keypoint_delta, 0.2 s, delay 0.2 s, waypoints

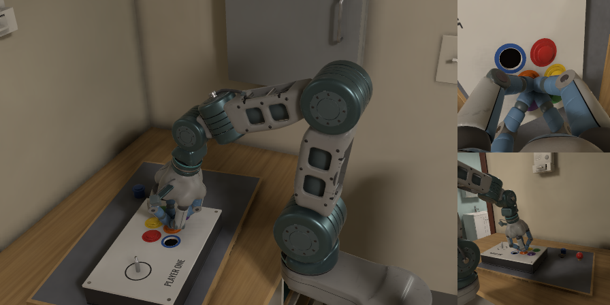R -154 729 941, -28 95 16, -24 -23 94, 1, tips 0 -10 154, 9 0 155, 0 10 155, -8 0 154. Base. Camera 821, -2 51 86, 100 4 0

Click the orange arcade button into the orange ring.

R498494502501500503503503495t500494500i500500497m500499496r499500497 B500500500
